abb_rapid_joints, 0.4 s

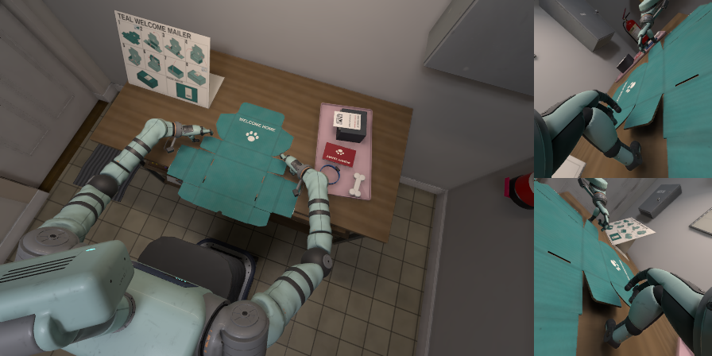R joints 42 37 -36 59 118 -48 -56, 602 -186 823, 21 30 -93, 53 76 37, 38, tips 13 5 96, 12 74 97, 5 36 62. L joints 39 30 -21 59 105 -57 -51, 602 186 824, 22 -30 -93, -53 76 -37, 38, tips 13 -5 96, 13 -74 97, 5 -37 62. Torso joints 282. Base. Camera 201 -231 1797, 31 10 -95, 33 -94 1
T_ROB_R: MoveAbsJ [42.5,37.0,-35.8,59.3,117.8,-47.6,-55.7], vmax, fine, tool0;
T_ROB_R: g_MoveTo 37.7;
T_ROB_R: Set_thumb [12.6,4.7,95.9];
T_ROB_R: Set_index [12.4,73.7,96.7];
T_ROB_R: Set_middle [5.2,36.3,62.1];
T_ROB_L: MoveAbsJ [38.9,30.3,-21.0,59.3,105.5,-56.8,-50.9], vmax, fine, tool0;
T_ROB_L: g_MoveTo 37.9;
T_ROB_L: Set_thumb [12.5,-4.7,95.8];
T_ROB_L: Set_index [12.6,-73.8,96.5];
T_ROB_L: Set_middle [5.4,-36.5,62.1];
Set_torso [282.0];
Set_base [0.0,0.0,0.0];

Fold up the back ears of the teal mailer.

T_ROB_R: MoveAbsJ [42.1,36.1,-37.4,62.0,114.6,-44.1,-52.8], vmax, fine, tool0;
T_ROB_R: g_MoveTo 37.3;
T_ROB_R: Set_thumb [12.5,4.9,95.8];
T_ROB_R: Set_index [12.5,73.6,96.8];
T_ROB_R: Set_middle [5.0,36.7,62.8];
T_ROB_L: MoveAbsJ [39.0,28.9,-22.3,60.8,102.9,-54.8,-48.9], vmax, fine, tool0;
T_ROB_L: g_MoveTo 38.0;
T_ROB_L: Set_thumb [12.5,-4.7,95.7];
T_ROB_L: Set_index [12.8,-73.3,96.4];
T_ROB_L: Set_middle [4.9,-36.5,61.7];
Set_base [-0.1,0.1,0.0];
